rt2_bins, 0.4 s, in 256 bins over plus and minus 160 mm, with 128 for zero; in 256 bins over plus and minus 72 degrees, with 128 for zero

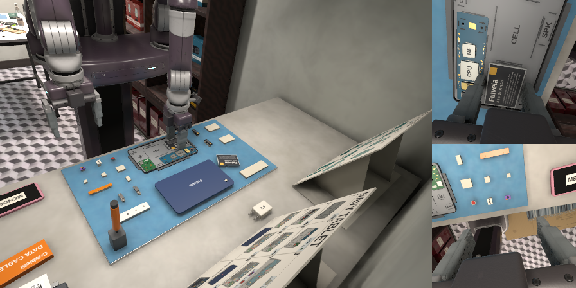R 300 -222 155, 0 0 -100, 0 -100 0, 94. L 348 59 30, 0 1 -100, -100 1 0, 56. Base. Camera 932 -361 578, -55 58 -60, 64 75 14

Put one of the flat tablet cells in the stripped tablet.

0 128 128 128 128 128 128 0 128 129 130 128 128 128 200 128 128 128
